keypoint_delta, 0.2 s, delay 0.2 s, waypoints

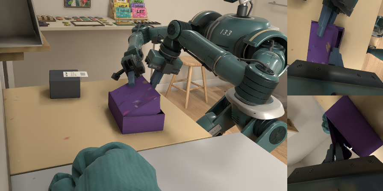R -12 380 992, 3 20 -98, 43 88 19, 6. L 56 370 964, -32 94 11, 91 27 33, 0. Base. Camera 1275, 3 39 92, 100 -7 0

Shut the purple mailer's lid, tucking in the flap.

R506510502503497500495488497 L501512499500499500500499500 B500500500
